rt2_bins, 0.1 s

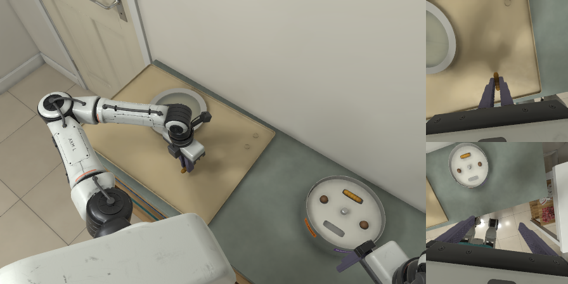R 416 -144 1155, 0 0 -100, 0 -100 0, 128. L 284 401 885, 0 1 -100, 32 -95 -1, 13. Base. Camera 155 -80 1808, 22 48 -85, 89 -46 -3

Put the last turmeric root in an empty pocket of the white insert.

0 128 128 128 128 128 128 0 141 110 130 128 128 111 254 128 128 128
